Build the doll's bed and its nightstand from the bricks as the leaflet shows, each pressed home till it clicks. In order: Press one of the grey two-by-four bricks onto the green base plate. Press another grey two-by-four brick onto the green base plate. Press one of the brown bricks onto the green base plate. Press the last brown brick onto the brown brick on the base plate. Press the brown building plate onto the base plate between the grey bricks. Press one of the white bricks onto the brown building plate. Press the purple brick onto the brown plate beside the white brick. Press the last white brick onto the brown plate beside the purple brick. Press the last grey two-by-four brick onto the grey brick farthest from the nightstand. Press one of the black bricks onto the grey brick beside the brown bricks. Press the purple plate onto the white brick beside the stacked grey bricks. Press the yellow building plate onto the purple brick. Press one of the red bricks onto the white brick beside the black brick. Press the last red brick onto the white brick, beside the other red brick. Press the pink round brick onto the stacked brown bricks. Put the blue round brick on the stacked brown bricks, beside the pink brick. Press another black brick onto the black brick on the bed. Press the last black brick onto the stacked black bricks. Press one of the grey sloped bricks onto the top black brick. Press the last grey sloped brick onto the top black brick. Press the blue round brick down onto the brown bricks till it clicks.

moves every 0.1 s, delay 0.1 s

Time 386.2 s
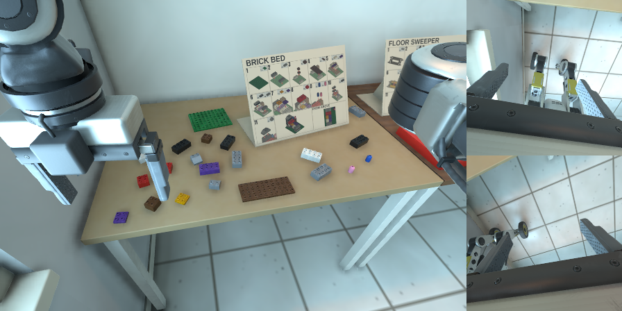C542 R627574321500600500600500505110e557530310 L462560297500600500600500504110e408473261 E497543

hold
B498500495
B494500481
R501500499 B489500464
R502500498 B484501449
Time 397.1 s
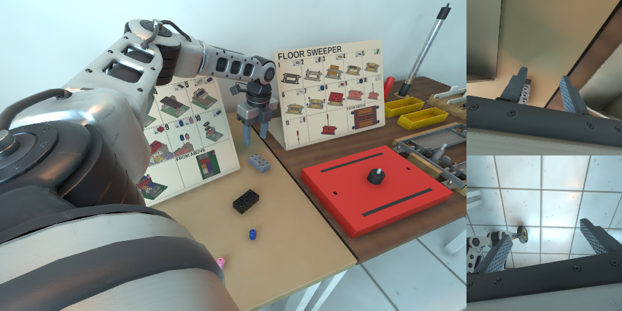C540 R644574171500600500558500419110e597530224 L517608395500600500582500557053e465529351 E554540

L505492469500498499500
L505498463500497499500
L504505468
L503508478
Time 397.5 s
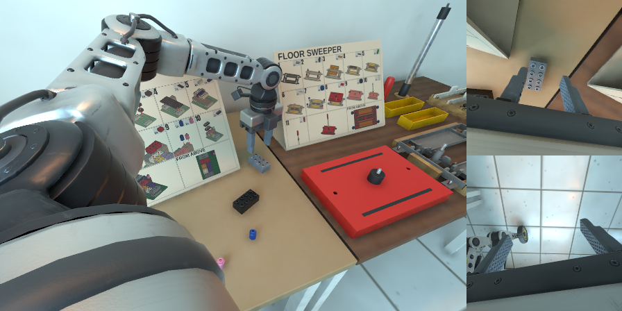C540 R644574171500600500558500419110e597530224 L518605381501600500580499560053e458528350 E554540

L502506489
L500502497
hold
hold
L500507500
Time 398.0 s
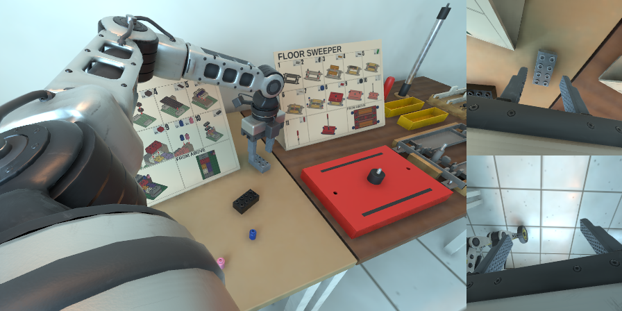C540 R644574171500600500558500419110e597530224 L519607377501600500580499560053e456528350 E554540

L500514500500499501500
L499517500
L500516500500500500500
L500512500
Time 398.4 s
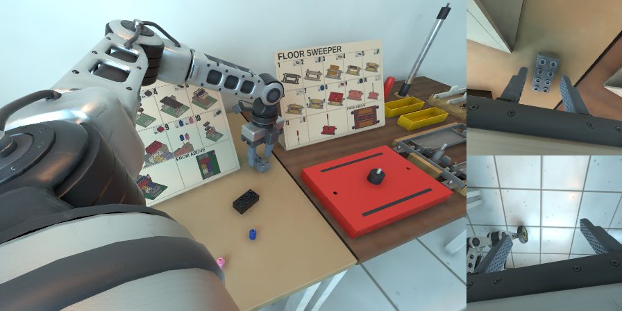C540 R644574171500600500558500419110e597530224 L519613377500600500580500560053e458529351 E554540

L500507500
hold
hold
L500500500500500500460
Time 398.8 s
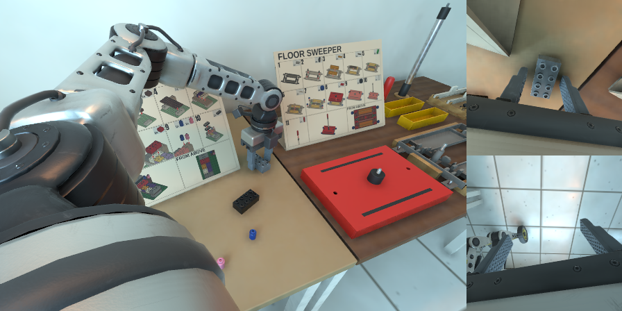C540 R644574171500600500558500419110e597530224 L519616377500600500580500560053e459531351 E554540

L500500500500500500460
L500500500500500500461
hold
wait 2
L496488495500503500500
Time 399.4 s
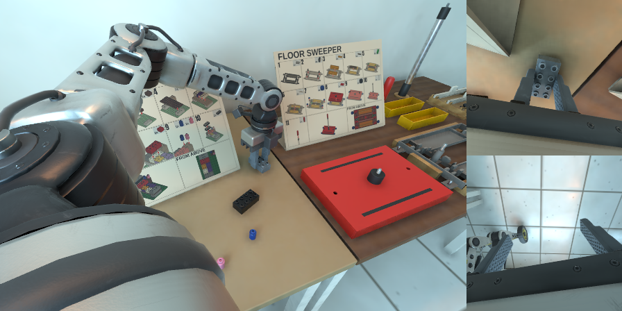C540 R644574171500600500558500419110e597530224 L519616377500600500580500560030e459531351 E554540

L490477489500507500500
L479473477500514500500
L469476465499522500500
L463478458499528500500
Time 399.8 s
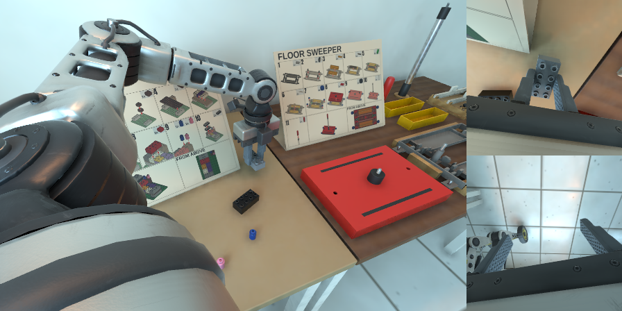C540 R644574171500600500558500419110e597530224 L512606370500600501588499547030e449529349 E554540

L461481456499531501500
L461484455500532501500
L460487455500531501500
L461491457499528501500e458519465
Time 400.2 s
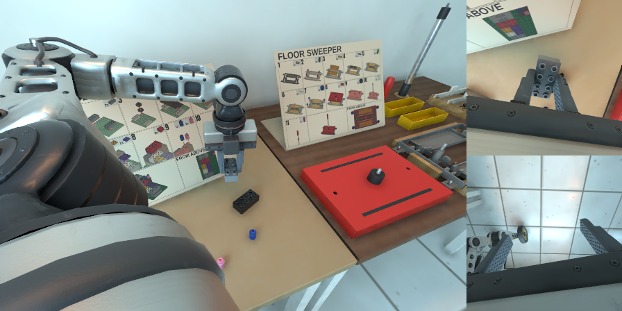C540 R644574171500600500558500419110e597530224 L493598349501600501600499497030e422536335 E554540

L465498461499523501500e465518465
L477509473499515501500
L488516486499508501500
L495512495
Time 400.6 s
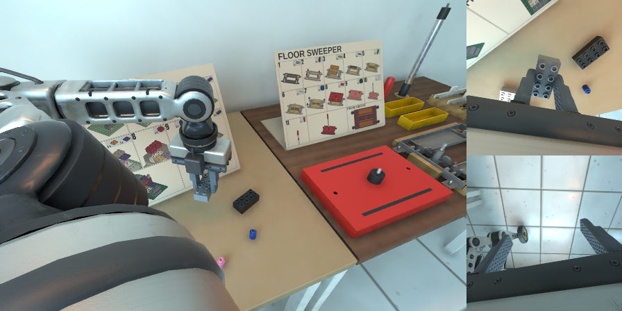C540 R644574171500600500558500419110e597530224 L483599337500600501596500474030e412541325 E554540

hold
L500501499
hold
B499500501
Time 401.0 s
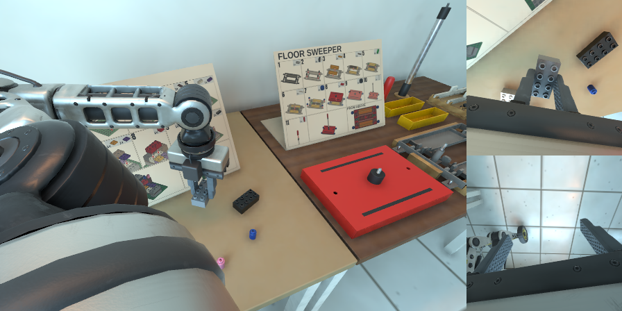C540 R644574171500600500558500418110e597530224 L482601336500600500596500472030e411540324 E554540

B499500506
B500500516
B501500528
R500500501 L499500500 B500500539
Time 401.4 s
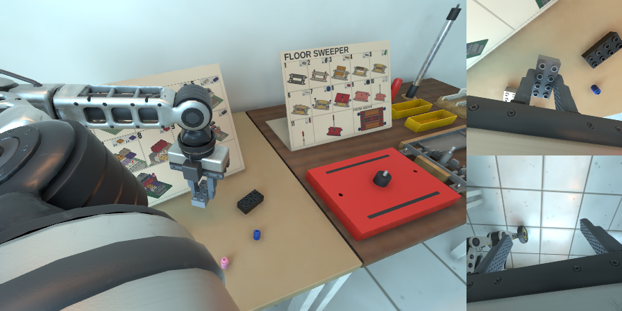C540 R644574171500600500558500419110e597530223 L482601336500600500596500472030e413540325 E554540

R500500501 B500500548
R500499501 L499500500 B500500557
B500500564
R500500501 B500500570
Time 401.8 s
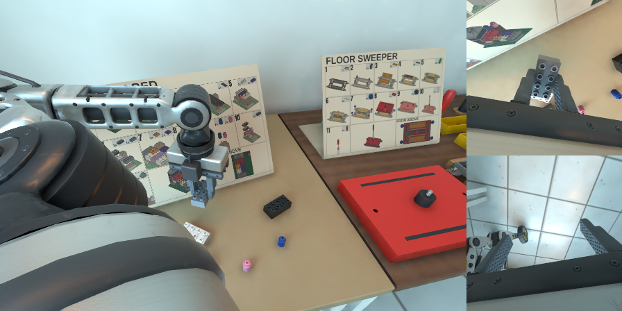C540 R644574171500600500558500419110e597530222 L482601336500600500596500472030e414540326 E554540

L499500500 B500500574
B500500577
B500500578
R500500500 B500500577
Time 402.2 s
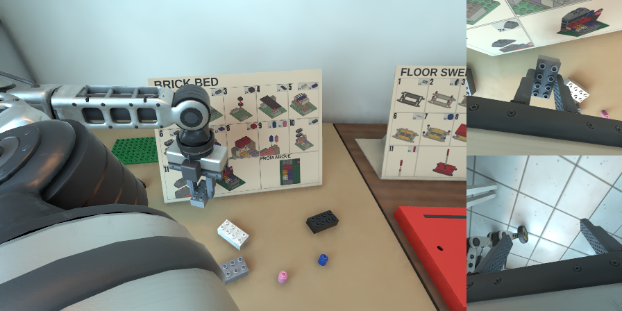C540 R644574172500600500558500419110e597530221 L482601336500600500596500472030e414540326 E554540

B500500573
B500500569
B500500563
B500500555
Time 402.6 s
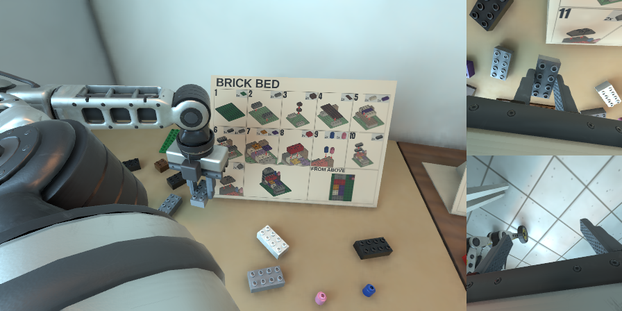C540 R645574172500600500558500419110e597530222 L482601336500600500596500472030e413540325 E554540

B500500546
R500500499 B500500536
L501500500 B500500525
R500500499 B500500514
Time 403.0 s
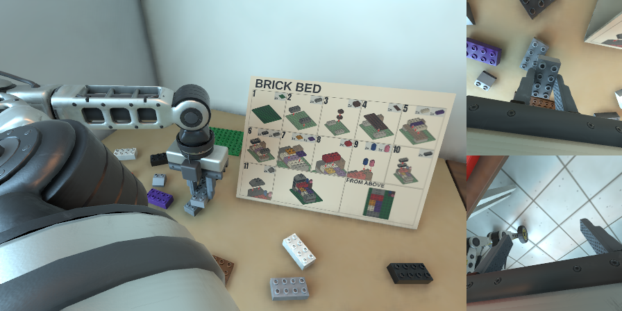C540 R644574171500600500558500419110e597530224 L482601336500600500596500472030e412540324 E554540

R500500498 L501500500
hold
hold
hold
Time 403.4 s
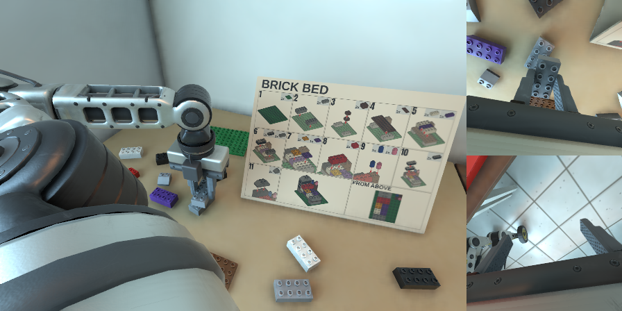C540 R644574171500600500558500419110e597530224 L482601336500600500596500472030e411540324 E554540

L499495512
L498490527
L497492543
L495496553
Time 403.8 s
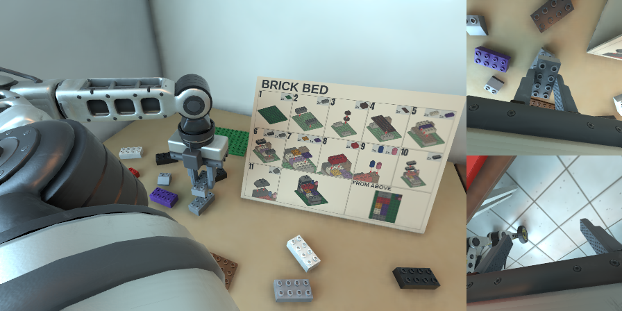C540 R644574171500600500558500419110e597530224 L482599344500600500596500472030e412540325 E554540

L495500559
L495503562
L495505562
L494506562
